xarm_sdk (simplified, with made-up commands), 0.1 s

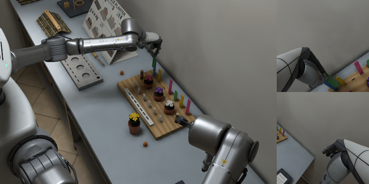R 496 -459 515, 0 0 -100, 100 0 0, 104, tips 9 -10 133, 25 112 135, 7 113 135, -11 113 131. L 846 228 230, 11 -1 -99, -98 14 -11, 0, tips 18 -45 133, 18 -57 135, 7 -47 70, -11 -45 62. Base. Camera -15 -723 1327, 43 53 -73, 79 -61 2
right.set_servo_cartesian([496.1, -459.0, 514.6, -179.9, -0.2, 90.0])
right.set_gripper_position(850)
right.move_thumb(8.8, -10.0, 133.1)
right.move_index(24.9, 112.2, 134.9)
right.move_middle(6.5, 112.7, 135.3)
right.move_ring(-11.4, 113.1, 131.4)
left.set_servo_cartesian([846.1, 228.2, 229.7, -173.7, 0.4, -98.0])
left.set_gripper_position(0)
left.move_thumb(17.7, -45.2, 133.2)
left.move_index(18.0, -57.2, 135.2)
left.move_middle(6.6, -47.3, 70.3)
left.move_ring(-10.9, -44.8, 61.7)
base.move(0.0, 0.0, 0.0)

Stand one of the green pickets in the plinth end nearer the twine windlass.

right.set_servo_cartesian([496.2, -458.8, 514.7, -179.9, -0.1, 89.9])
left.set_servo_cartesian([823.5, 278.1, 229.7, -174.2, 0.1, -98.1])
left.set_gripper_position(3)
left.move_thumb(22.7, -84.1, 110.2)
left.move_index(26.9, -16.3, 107.2)
left.move_middle(6.6, -48.3, 68.2)
left.move_ring(-10.9, -45.6, 60.4)
base.move(0.0, 0.1, 0.0)
